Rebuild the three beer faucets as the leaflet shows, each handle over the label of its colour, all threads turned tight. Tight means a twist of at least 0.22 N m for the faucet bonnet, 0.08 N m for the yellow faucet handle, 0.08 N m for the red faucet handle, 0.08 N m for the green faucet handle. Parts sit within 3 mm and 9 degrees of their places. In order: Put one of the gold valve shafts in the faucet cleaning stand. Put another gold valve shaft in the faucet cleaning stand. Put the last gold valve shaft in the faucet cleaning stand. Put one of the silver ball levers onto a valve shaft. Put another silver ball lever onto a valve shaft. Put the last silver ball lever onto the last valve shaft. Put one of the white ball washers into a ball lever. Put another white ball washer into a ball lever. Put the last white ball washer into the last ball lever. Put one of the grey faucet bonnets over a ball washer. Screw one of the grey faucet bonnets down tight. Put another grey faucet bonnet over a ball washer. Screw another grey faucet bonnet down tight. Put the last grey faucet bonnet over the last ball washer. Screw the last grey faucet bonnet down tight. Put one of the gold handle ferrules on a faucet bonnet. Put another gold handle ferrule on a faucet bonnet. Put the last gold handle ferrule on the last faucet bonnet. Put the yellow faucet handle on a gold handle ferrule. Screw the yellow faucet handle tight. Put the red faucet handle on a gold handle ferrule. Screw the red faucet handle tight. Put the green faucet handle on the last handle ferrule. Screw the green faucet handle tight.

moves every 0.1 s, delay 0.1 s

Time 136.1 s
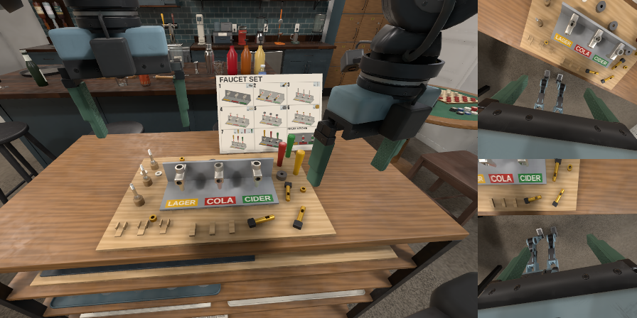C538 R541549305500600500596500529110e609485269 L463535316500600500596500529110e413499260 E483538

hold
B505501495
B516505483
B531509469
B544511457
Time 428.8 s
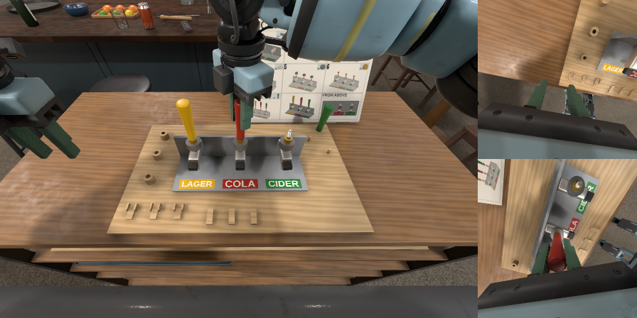C551 R500566328499600500545500411025e571521300 L420563304500600501600500501040e363528255 E500551

R500501500500557499500
R501501500500557499500
R501501500500558500500e501491497
R501501501500558500500
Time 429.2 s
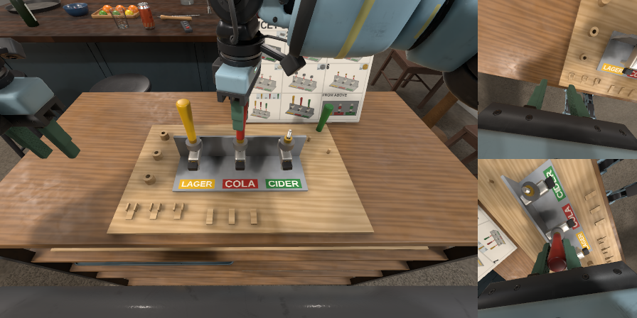C551 R500566328499600500461500408025e571518300 L420563304500600501600500501040e363528255 E500551

R500501501500557499500
R500501501500557499500
R501501500501558499500
R501501500501558499500e500487495
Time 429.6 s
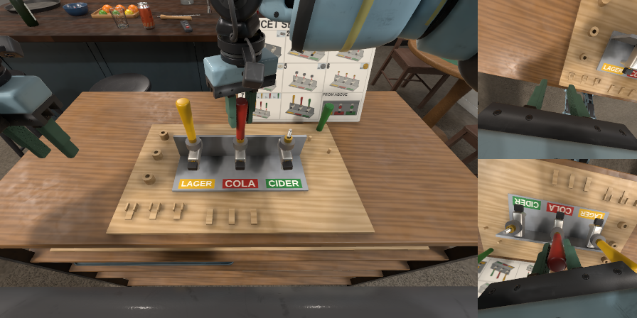C551 R500566328499600499404499471025e571514298 L420562304500600501600500501040e363528255 E500551

R501501500500557499500
R501501500500557499500
R501501500500558499500
R501501500499557499500
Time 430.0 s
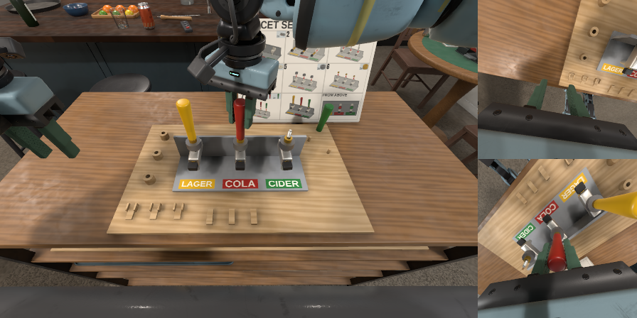C551 R500566329498600500417499555025e571509296 L420563304500600501600500501040e363528255 E500551

R501501500499557500500
R500501499500554500500e496487494
R500501499500534499500
R500501500500508499511
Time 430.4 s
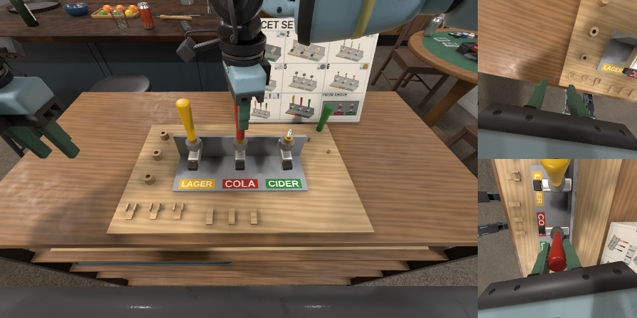C551 R500566329498600500478500597025e570504294 L420563304500600501600500501040e363528255 E500551

R500501500499479500500
R500500500499457500500
R500500500500449500500
R500500500500448501500
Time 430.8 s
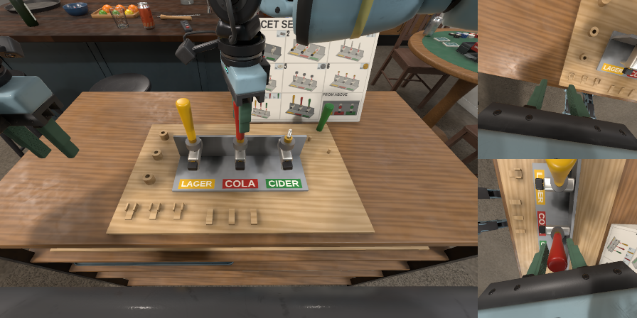C551 R500566328499600500474500597036e570506295 L420562304500600501600500501040e363528255 E500551

R500500500500447500500
R500500500500447500500e501507503
R499500500500447500500
R500500500500448500500
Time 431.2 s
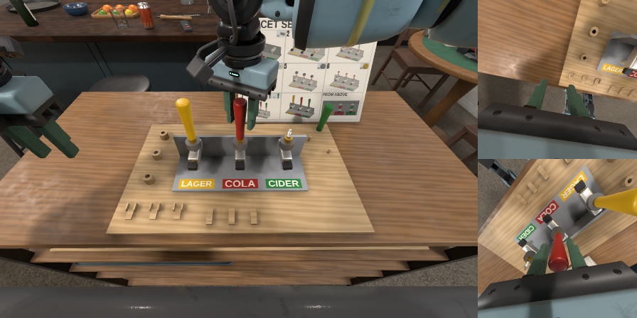C551 R500566328499600500408499539036e571510297 L420562304500600501600500501040e363528255 E500551

R500500500500448500500
R500500500500447500500
R500500500500447500500
R500500500500447500500
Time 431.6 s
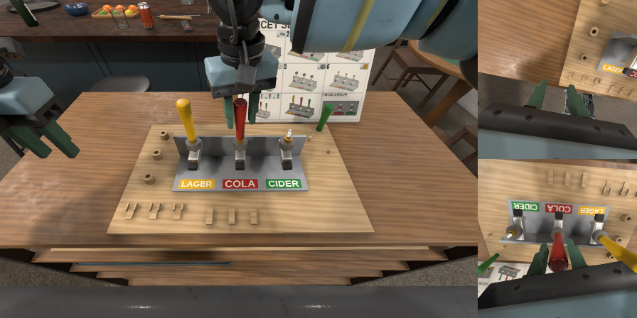C551 R500566328499600500408499461036e571515298 L420563304500600501600500501040e363528255 E500551

R500500500500448500500e501504501
R500500500500448500500
R500500500500447500500
R500500500500451500483
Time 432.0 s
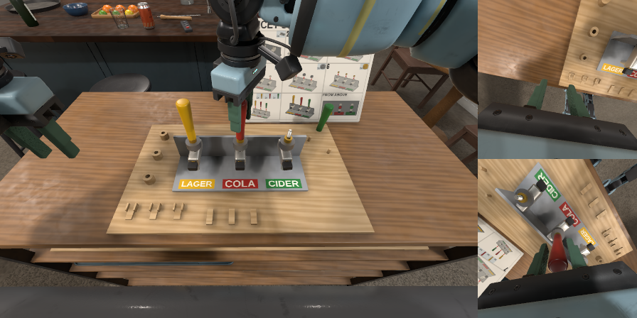C551 R500566328499600500464500407036e571517299 L420563304500600501600500501040e363528255 E500551

R500500500500470500500
R500500500499489500500
hold
hold
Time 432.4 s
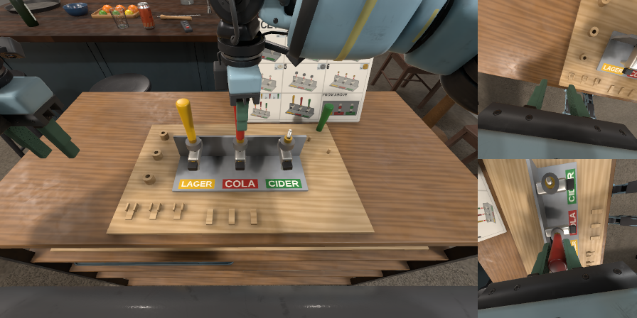C551 R500566328499600500511500401025e571520300 L420563304500600501600500501040e363528255 E500551

R500500500500500500492
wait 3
R500500500500523500500
R500500500500545500500
R500500500500553500500
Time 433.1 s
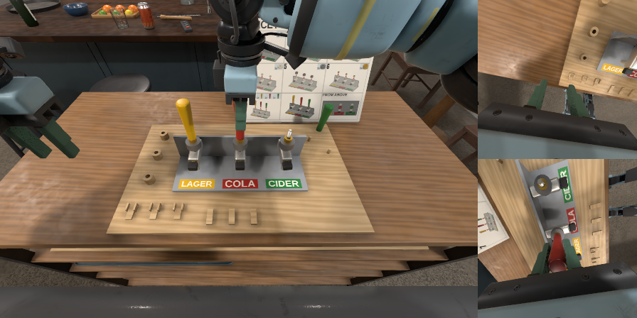C551 R500566328499600500487500401025e571519300 L420563304500600501600500501040e363528255 E500551

R500500500500553500500e500490497
R500501500501553500500
R500501500501553500500
R500501501500554500500
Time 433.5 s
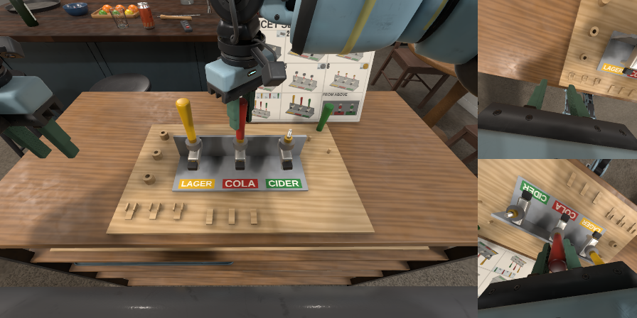C551 R500566328499600500420499441025e571516299 L420562304500600501600500501040e363528255 E500551

R500501501500554500500
R500501501500553499500
R501501500500553499500
R501501500500553500500e498488496
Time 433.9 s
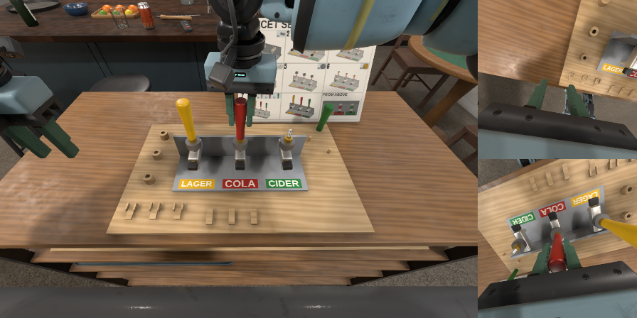C551 R500566328499600500400499508025e571512298 L420562304500600501600500501040e363528255 E500551

R501501500500553500500
R500501500500553499500
R500501500500551499500
R500500500500480501500
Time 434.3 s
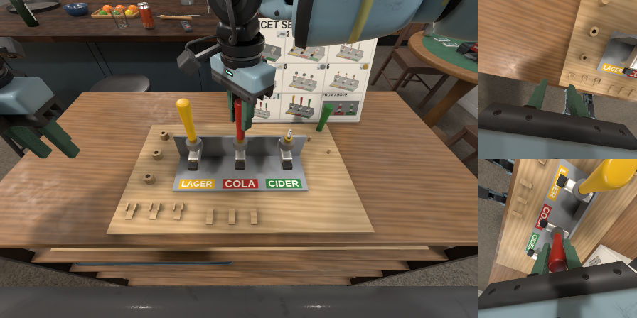C551 R500566328499600500443499582026e570508296 L420563304500600501600500501040e363528255 E500551

hold
hold
hold
hold
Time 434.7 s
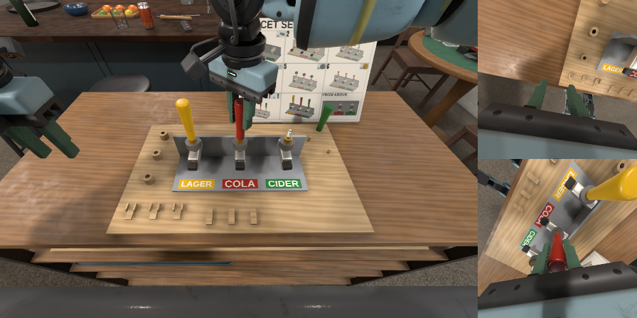C551 R500566328498600500423498564025e571509296 L420563304500600501600500501040e363528255 E500551

R500500500500498499500
R500500500500495500500
R501500500500494500500
R501500500500495500516
